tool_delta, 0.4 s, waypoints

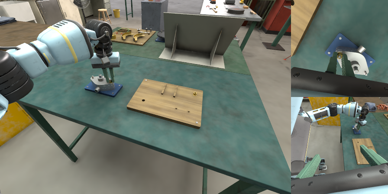R 209 24 95, -76 57 32, 25 -19 95, 110. L -163 354 506, 1 100 1, -100 1 -7, 14. Camera 421, 0 68 74, 100 0 0

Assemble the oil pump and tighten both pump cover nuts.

L500500501500500502486
